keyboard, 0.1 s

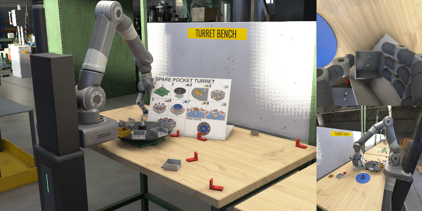R -48 494 2010, 13 99 2, 98 -13 17, 55, tips 0 -39 175, 30 32 177, 0 39 178, -30 38 178. Base. Camera 1450, -1 23 97, 100 3 0

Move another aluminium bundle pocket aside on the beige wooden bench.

> a4 r3 s12 e1 x15
